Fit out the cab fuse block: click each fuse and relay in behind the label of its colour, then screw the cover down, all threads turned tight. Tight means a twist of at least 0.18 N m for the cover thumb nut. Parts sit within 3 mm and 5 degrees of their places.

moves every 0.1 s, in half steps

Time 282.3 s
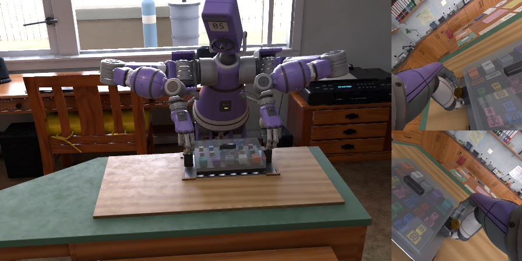C524 R487671596500600500534500406030t515524624i524569625m507570625r490540565e414615653 L562671601500600500466500594031t515476624i524430625m506430625r490459565e629609641

R498502500500410498500 L500500500502408498500i500501500e418486442
R500500500502414498500r500500501 L500500500502410498500e421478453
R500500498502414500500t500504500i500495500m500495500 L500500500502412498500t500496500i500505500m500504500r500500501e420458468
R502500498500412500500e508516480 L500500500502414498500e422452478
R502500500498416498500t500504500i500496500m500495500 L500500500500418498500i500505500m500504500e431464484
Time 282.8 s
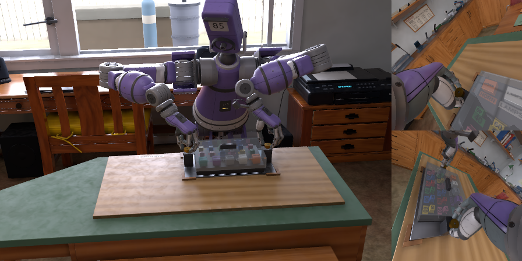C524 R487671596500600500591500459023t515527624i524565625m507566625r490540566e411619656 L562671601500600501408500540023t515472624i524434625m506434625r490460566e608601630

R500504500500444498500t500499500i500495500m500495500 L500504500500446498500t500497500i500505500m500504500
R500506500i500495500m500495500 L500508500500480500500t501500500i500505500m500504500
Ri499500500m500495500 Lt501502500i500500499m500504500
R500504502m500495500 Lm500505500
Rt501503499i500497499m500499499 Li499502499m500499500
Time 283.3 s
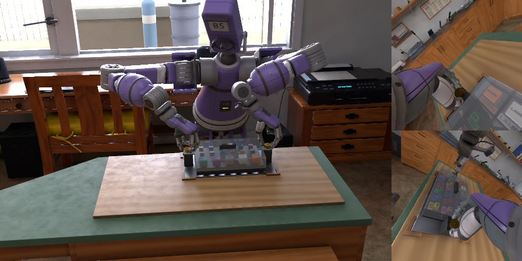C524 R488672596501600500597499475021t515526624i523562625m507560626r490540566e413620653 L562672601500600500403500524020t514472624i524436625m506438625r490460566e603599629

Rt501509498i500494499m499497498r500500498 Lt501496500i499506500m500501499r500500499
Rt501514497i499492498m499494497r500500497 L498502500500500500500t502490498i499508499m500504498r500500497
Rt501514497i499492498 Lt502486497i499508498m500507497
R498502500500504500500i498491498r500500497 L498502500500504500500r500500497
R498502500500532500500r500500497 L498502500502534500500i498509498r500500497e514490509
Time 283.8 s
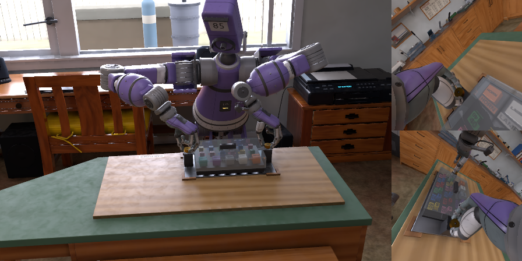C524 R487672596501600500596499471017t514528624i524561626m506560625r490540562e413620653 L562672601501600501404500527017t514470624i524437626m507439625r490460563e603599628

R498504500500566502500i498491497 L498502498502566502500
R498504500500582502500r500500497 L498502500500584502500i498510497r500499497
R498504500500586500500 L498502500500586502500r500499497e560496532
R498504502500586500500t504513497r500501497 L498502498500586502500
R498502502500592500500 L496502501500592502500r500499497
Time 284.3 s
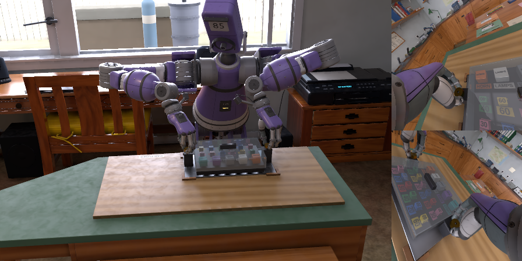C524 R487672596500600500549500413017t513529624i523561626m506560625r490541558e411620657 L562672601500600501450499587017t514470624i524437626m507439625r490459558e617598636

R500502500500598500500 L496502501500598502500e589536553
R500502500498604500500r500501499 L497502503500606502500
R502502500498610500500 L497502503500612502500
R502502500498604500500 L497502503500606502500
R502502500498592500500r500501499 L497502505500594502500
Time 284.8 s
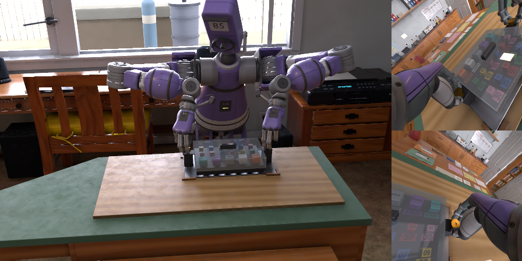C524 R487672596500600500458500409017t513528624i523560625m506560625r490542556e423615640 L562672601501600501541498591017t514469624i524437626m506438625r490458556e639607652

R502502500500584500500e568484435 L495502507500584502500e523510530
R502500502500580500500e570472446 L495502505500580502500
R502500502500580500500e571454456 L497502505500580502500e506530501
R502502500500576500500t506511497i499493498m500495498e569446469 L495502507500578502500t499490497i500509497m500504498r500499499e506550489
R502498500498550502500t503505499i500497499m500497499 L496502509501554504500t498496499i500504499m500501500r500499500
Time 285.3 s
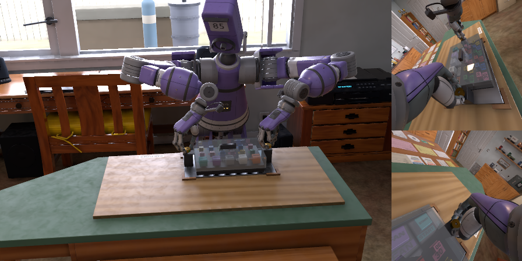C524 R487672596500600500409500458018t510528624i524560625m506561625r490543556e440606628 L562672600500600500590500543017t518471624i522437626m506441624r489457556e642613655

R500496502t501499500i500501500m500499500e521482493 L495500507t498500500i501500500m500498501r500501500
R500498502500496500500t502499500i500502500m500500499 L495500507502498500500t497500500i500499500m500497501r500501501
R500498502500482500500t502498500i499502500m500501499 L496500509502484500500t498501500i500498500m500496500
R500498502500476500500t501498500i499502500m500501499 L497500507500478500500t499501499i500496500
R500498500500476500500t501496500i500505500m500504500r500500501 L499500504500476500500t500503499i501493500m500495499
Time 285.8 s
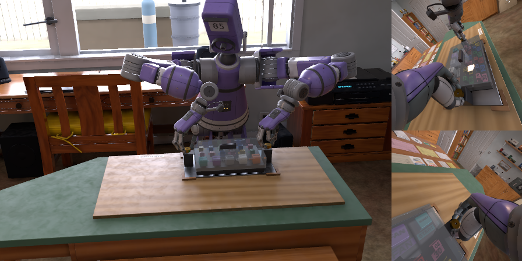C524 R487672596500600500414500449023t511526624i523564626m506564625r490543556e440604628 L562672601500600500586500550022t516473624i522436625m506436625r490458557e642614655

R500500500500476500500t502497500i500507499m500507500r500498505 L500500502500474500500t499504500i501491501m500494500r500501504
R500500500500476500500t503499501i500506500m500505501r500499505 L500502500500474500500t499502501i502491501m500494501r500501505
R498500500500474500500t503500501i500503500m500503500r500499505 L498502498500474500500m500498501r500501506
R498500500500474500500t503500501r500499505 L498502498500474500500i502491501r500501505
R500502500500462500500t501500500r500499505e470498523 L498504500502460498500i502490501r500501504
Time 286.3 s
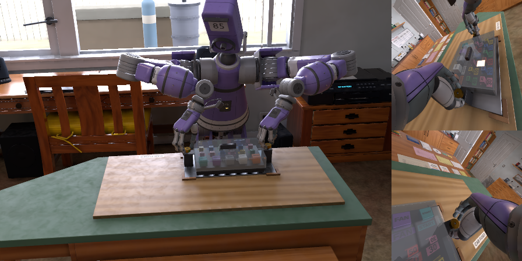C524 R487671596499600500427500432031t515524625i523570625m506570625r490541562e435604631 L562671601499600500573500568028t515476625i523435624m506430625r490460563e643613656

R500502498500440500500i500499500 L500504500502436498500i502489502e493508485
R500500500502420498500e430528556 L498502498500416498500i502489502
R498500500502408498500 L497502497500404500500i502490502
R496502499500400500500 L495500497500396500500
R498500498500396500500 L498500498500392498500
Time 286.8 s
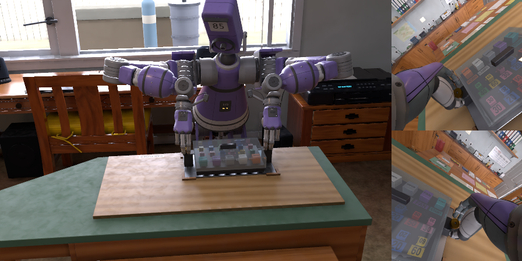C524 R487672596499600501502501400031t515524624i523569625m506570625r490540566e418611646 L561672601499600501495499600034t515476625i525424626m506431625r490460565e636612647

R500500500500402498500 L500500500499392496500i499504500e414478422
R500500500499436496500 L500500500500392498500i498507500e407480430
R500500498 L500498500500398498500i498506499e409470446
L500500500499432496500e436468469
R500500500500500500500 L500498500499474496500
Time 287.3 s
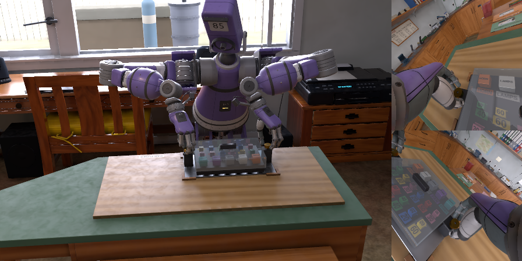C524 R487672596500600500539500408031t515524624i523569625m506570625r490540566e412616656 L561672601500600500425500566030t514475625i523430625m506431625r490460565e615605631

Li500501500
L500500500
Rt500503500i500498500m500498500 Lt501497500i500502500m500502500
Rt500505500i500496500m500495500 L500502500500500500500t501494500i500505500m500505500
R502502500502502500500t500505500i500496500 L502504500m500505500
Rt500505500i500496500m500495500 Lt500495500i500505500m500505500
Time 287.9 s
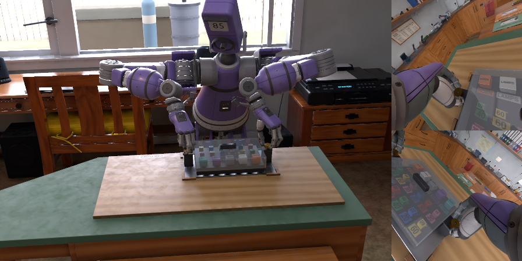C524 R487672596500600500539500408023t515528625i523566625m506566625r490540566e412616656 L562672601500600500425500566022t515471625i523435625m506435625r490460565e614605631

Rt500500499i500496500m500495500 Lt500500499i500505500m500505500
Rt500499500i500496500m500495500 Li501500500m500505500
Rm500500499 Lt500492498i500503499m500503499
R500502500t501513497i500496499m500496498r500500499 Lt502478494i499508497m500507496r500499498
Rt503527491i499491496m499490495r500500497 Lt503467488i498514495m499512494r501500497
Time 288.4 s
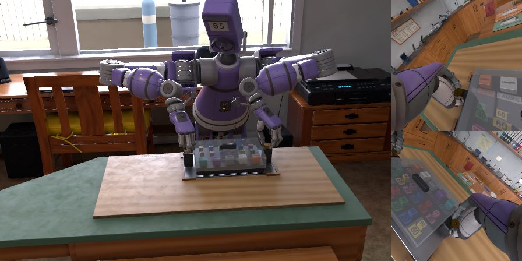C524 R487672596500600500538500408020t515528624i524562626m506563625r490540566e412616656 L562672601500600500425500566018t515470624i524437625m506438625r490460565e614605631

Rt503531488i498488495m499487494 Lt503474491i498511496m499510495
R500500498500502500500t502523492i498490497m500489496r500500497 L500500498500502500500i498512496r500500497
R500498498500520500500r500500497 L502500498500520500500r500500497
R500498498500542500500t502526490i498489496m500488495 L502500498500542500500
R500500498498554500500t503527489i498488495m499486494r500500497 L502500498500554500500r500499497
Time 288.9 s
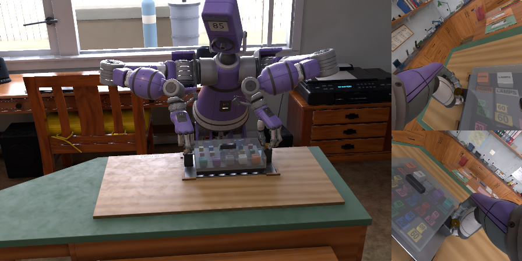C524 R487672596500600501524501403017t514530624i524561625m507563625r490540561e413616653 L562672601500600500436500577016t516469624i524437625m505439625r490460560e617605633

R500500498498556500500t504528489 L500500498500556500500t502472489i497514495m500510495e547502531
R500500498500558500500m499485493r500501497 L500500498500558500500t500469487i497516494m500511495r500499497
R500500498500556502500t507531487i498487495m499484492e537472453 L500500498498554500500t499467485i497518493m500512494r500499498
R500498498500556502500r500501498 L500500498498556502500
R498498498500556500500t510531486r500501499 L500500498500558502500t497468486r500499499e548512543
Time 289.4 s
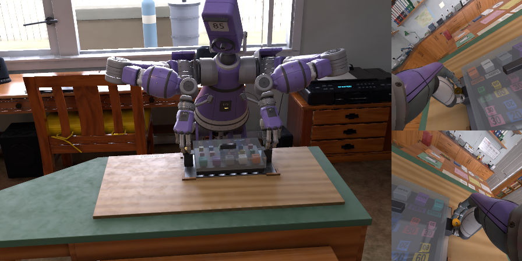C524 R488672596500600500472500404015t510531623i525560624m506563625r490542557e423610641 L562672601500600500483500599014t520467624i525437625m504440624r490458557e630608642

R498498498500556500500 L497498497500556500500t496469486r500499499
R498498498500554500500t512531487m499484492r500501499 L497498497500554500500
R498498498500536502500 L497498497498536502500t494469486
R498498498
Rt514531487m499483492 L496498499500504500500t491469486m501509496
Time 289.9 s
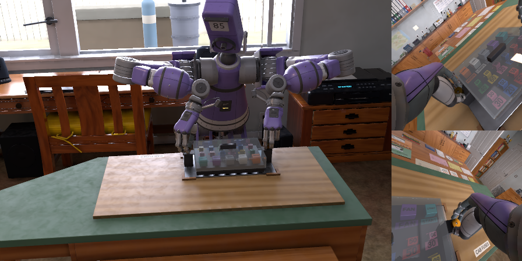C524 R488672596499600500440500420015t509532623i525560624m507563625r490543556e431608633 L562672601500600500518500598013t522467624i525437625m504442624r490457556e638610650

hold
hold
R498496498t513526490i497490496m498486494 L496496499t495475490i497514495m501508496
R498492498502494498500t505510498i498496499m499495498 L496492499500494500500t496490497i499506498m501503498
R498492498502460498500t500499500i500501500m501500500e464500534 L496494499500460500500t500501500i500499500m500499500e469480472
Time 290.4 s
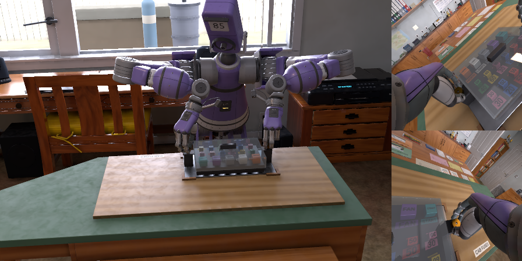C524 R488672596499600500440500420015t510531623i525560624m506563625r490543556e431608634 L562672601500600500518499598013t522467624i525436625m504441624r490457556e637610649

R498494498500422498500i500501500m501501500e436512563 L496494499500422500500t500501500i500499500m500499500
R498496500500404498500t499500499i500502500m501502500 L496494499498404500500t500501500i500498500m500499500
R498500502500400500500t499500499i500502500m500502500 L498498498500402500500t501501500i500498500m500499500e415480436
R500500500500398498500t500497500i500505500m500505500r500500501 L500500498500398498500t500504499i500495500m500496499r500500501
R500500500500406498500t503495500i499507500r500499505 L498498500500406498500t496506500i499496500m501493500r500501505e421486453
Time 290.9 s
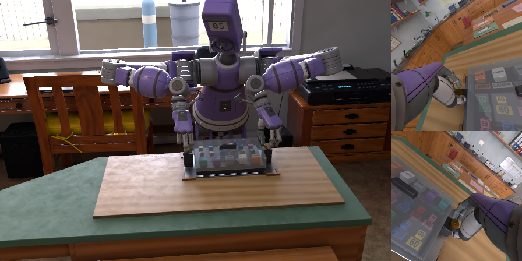C524 R487671596499600501511501401022t510528623i525563625m507566625r490543556e414615652 L562671601499600501447499585021t522471625i525434625m504437625r490457556e619605634

R500500500500438498500t504496501i499507501m499503500r500497506 L498500502500438498500t495505500i499498500r500503506
R500498500500476498500t503499501i499503501r500498507 L500500500500476498500t495504500m502496501r500502507
Rt502500501r500499505 Lt496505500r500501505
R502500500500500498500r500500504 Lr500500504
Lt500501500
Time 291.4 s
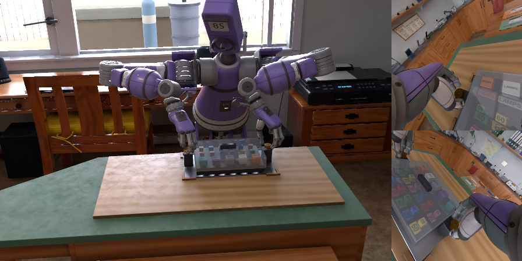C524 R487671596500600500546500411031t514524625i524569626m506569625r490540565e411617657 L562671601500600500420500560031t514477624i524431625m506431625r490460565e612604631

Rt501504500i499497500m500498500 Lt501499501i499502500m500502500
R500504502t501507500i499494500m500495500 L498502500500498500500t501496501i499505500m500505500
R498508502i500494500m500495500 L498504500t501496500i500505500
R498508500t500503500i500494500m500495500 Lt501495500i500505500m500505500
Rt500500499i500494500m500495500 L500502500t501495500i500501500m500505500
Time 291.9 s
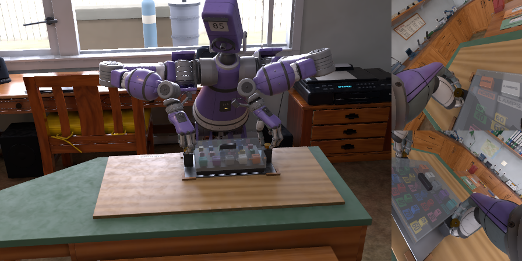C524 R487672596500600500546500411021t515529625i524564626m506564626r490540566e411618657 L562672601500600500419500559022t515472624i524435626m506435625r490460566e612604630

Rt500506498i500497499m500498499 Lm500501500
Rt502520494i499492497m500493497r500500498 Lt501496499i500504499m500502499
Rt503532488i498487495m499488494r500500497 Lt502484494i499510497m500508496r500500498
R500500500t504535485i497484494m499486493 Lt503472489i498516495m499514494r500500497
Rm499485493r500500497 Lt503469487i497518494m499516493
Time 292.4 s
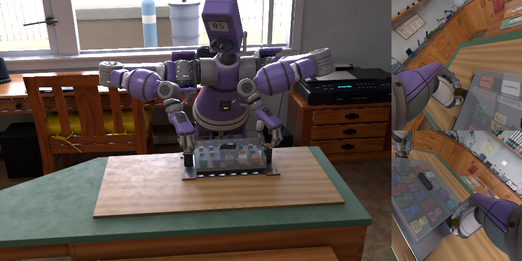C524 R487672596500600500546500411016t515531624i524562625m505562625r490540563e411618657 L562672601500600500419500559016t515469624i524437625m506438625r490460564e612604630

Ri496483494r500500497 L500500500500502500500t503469487m499516493r500500497
R502498498500516500500 L500500500500516500500r500500497
R502498498500536500500i497483493r500500497e511486483 L500500500500536500500e524492515
R500500498500546500500 L500500500500544500500r500500497
R500500498498548500500 L500500500500546500500
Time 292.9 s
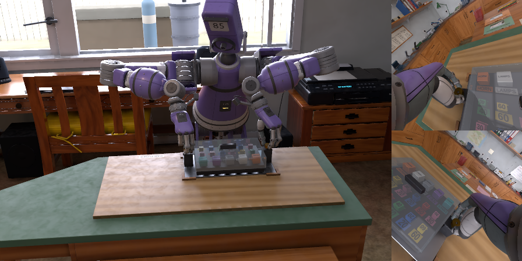C524 R488672596501600500522500402015t511532624i525560625m505562625r490540559e413616654 L562672601500600500437500578015t519468624i524437625m505440624r490460559e616603633

R500498498500548500500t508533486r500501498 L500500498500546502500
R497498497500546500500 L498500498500546502500t497470486i497518493m500512494r500499498
R497498497500548502500t513532486e531476461 L498500498500548500500e539502529
R495498497500548502500t515532486m500484493r500501499 L496500499500548500500t493470487i497519493r500499498
R496498499500548500500 L495498497500548500500
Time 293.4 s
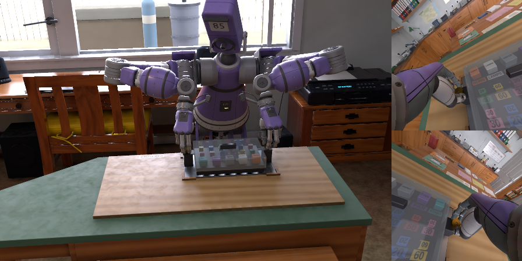C524 R487672596501600500479500402014t507532623i525560625m506562625r490542557e420612645 L562672601500600500475500597014t523467623i524437626m504440624r490458557e627605640

R500498500500546500500t517533486r500501499 L496500499500546500500t490471487m501511495r500499499
R502498500500530502500 L498500500500530500500
Rt518532485i496483493m500489494r500501499 L502500502500512502500t490472487i497514494m501515493r500499499
R502498500t519532485
Lt488472487
Rt517526490i495485495m499490496 Lt492477491i497511496m500512495
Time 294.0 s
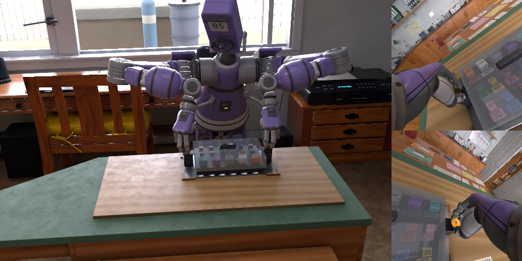C524 R487672596500600500462500407011t507534623i526560625m506560624r490543555e424610640 L561672601500600500493500600012t523466623i525440625m505439625r490457555e632607644

R504494499t507510498i498494499m500496499 L502498502t495491497i499504498m500505498
R504492499500496500500t500499500i500500499m500501500 Lt500501500i500499500m500499500
R503494497500466500500t500499500i500501500e475502528 L502498500
R504494499500430500500t501499499i500502499m500501499 L502496500
R502496502500412498500t501499500i500502500m500502500 L501482504t498501500i500500499m500499500e502484508
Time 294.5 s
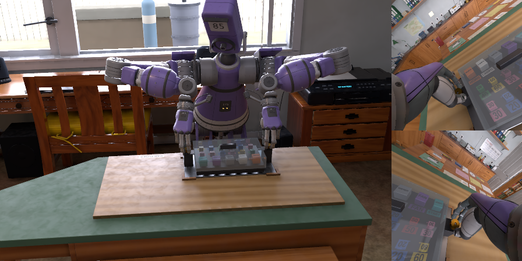C524 R487671596500600500487500401018t506530623i526562625m506563625r490543555e419612645 L562672601500600500493500600017t524469624i525437625m505437625r490457555e632607645

R500498500500410498500t502496500i500505500m500504500r500499501 L503462505t498503500i500497500m500497500
R500498500500442498500t505493500i499506500m500508500r500499505 L508438517t495511500i500490500m501490500r500502504
R500500500500480498500t508493501m500506501r500498508 L514420528t495514501i499486501m501487500r500503506e522482534
R500502500500496500500t506497501i498503501m500502501r500498508 L517420533t495511500i499490500m501490500r500503507e525502530
Rt503500501i499501501 L517434531t496505500r500501506e521506524
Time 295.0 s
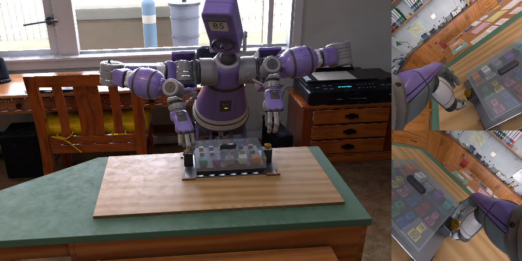C524 R487671596500600500531500405032t514523624i525569625m506570625r490541563e412617655 L564655606500600500493500600042t518481624i524425625m506424625r490460561e636602651

R500500500t501502500m500499500r500499503 L511458524t497502500r500499505e514500517
L507474515r500499503e508500510
Rr500500501 L504488507e505504503
Rt501500500
hold
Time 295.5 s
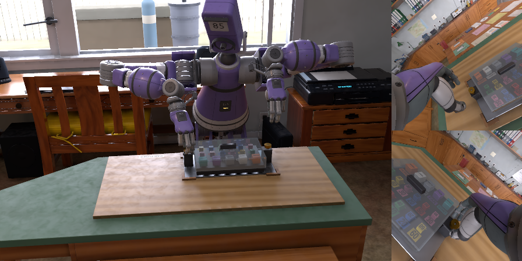C524 R487671596500600500530500405030t515524624i524569626m506569625r490540566e412617655 L566648610500600500493500600045t515483624i524424625m506423625r490460566e638603654

hold
R500504500t500504500i499493500m500495500
R500506500
Rt500504500i500493499m500495500
R500502502t500504500i500493499m500495500
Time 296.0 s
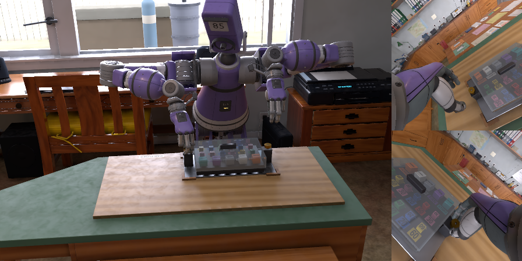C524 R487672596500600500530500405021t515527624i524563626m506564625r490540566e412617655 L566648610500600500493500600045t515483624i524424625m506423625r490460566e638603654

Rt500499500i500498499m500495500
Rt501500500m500499500
Rt501513497i499493498m500495497r500500499
Rt502525492i498487496m500489494r500500497
Rt502525491i498486495m500488494
R500500500500502500500t502522492m499489495r500500497
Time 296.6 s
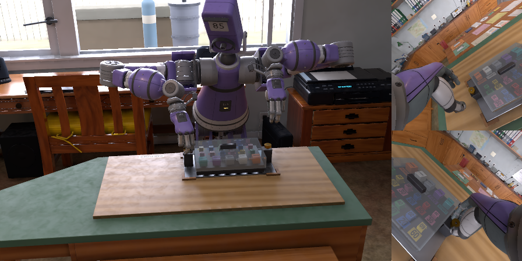C524 R487672596500600500530500405017t515530624i525561625m506562625r490540564e412617655 L566648610500600500493500600045t515483624i524424625m506423625r490460566e638603654

R500498500500518500500i497488496r500500497
R500498500500536502500t503521493e519482474
R500500498500546502500r500500497
R500500498500548500500t506524491i497486495m500488495
R498498500498546500500t508528489i497485494m500486494r500501497 L500500500
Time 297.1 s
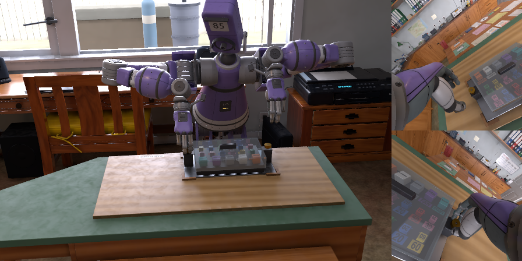C524 R487672596500600500500500400016t511530624i524561625m505562625r490540559e417614648 L566648610500600500493500600045t515483624i524424625m506423625r490460566e638603654

R498498500498546500500t510531487i497483493m500485493e535480462
R500500500500548500500r500501498
R500498500502548500500t513530487m499484492r500501499
R500498500500546500500r500501499
R502498500500544502500t516529487m500486493r500501499
